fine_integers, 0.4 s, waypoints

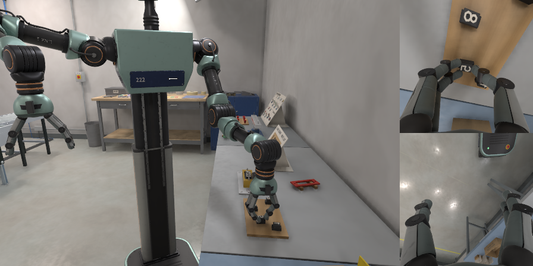R 385 -404 318, 0 0 -100, 0 100 0, 126, tips 0 -75 146, 12 74 147, -12 74 147. L 570 223 39, 0 0 -100, 26 97 0, 16, tips 0 17 145, 12 -17 147, -12 -14 146. Base. Camera 1158 -241 534, -89 37 -27, 38 92 -1
38452,-40377,31835,1,-31395,-35,12610,0,-7489,14559,1151,7363,14674,-1152,7363,14674,56956,22333,3898,-4110,-31124,66,1602,0,1734,14535,1151,-1742,14694,-1152,-1414,14599,0,0,0

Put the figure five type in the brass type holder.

38436,-40365,31847,2,-31407,-19,12610,0,-7487,14559,1152,7360,14675,-1151,7360,14675,54452,23468,8782,-15,-31466,-51,30,0,1386,14469,1152,-1307,14611,-1151,-1248,14610,1,0,1
